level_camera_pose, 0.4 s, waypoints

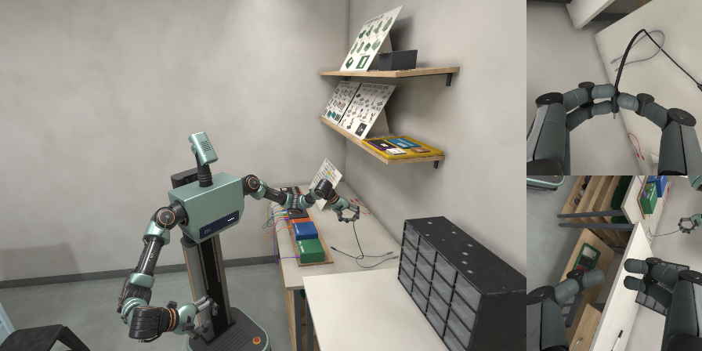R -222 730 670, 59 59 56, 42 -81 41, 21, tips 0 -20 129, 12 19 130, -12 18 131. L 399 723 1196, 65 76 -4, -71 63 32, 3, tips 0 12 130, 12 -7 130, -12 -9 131. Base. Camera 1800, -3 35 93, 100 8 0
R444683418559559556542419541021t500500500i500500500m500500500 L600681549565576496429563532003t500500500i500500500m500500500 B500500500

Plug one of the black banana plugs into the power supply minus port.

R444683418559558556542419541021 L599668541573567489444569546000t500489493i500507495m500510494
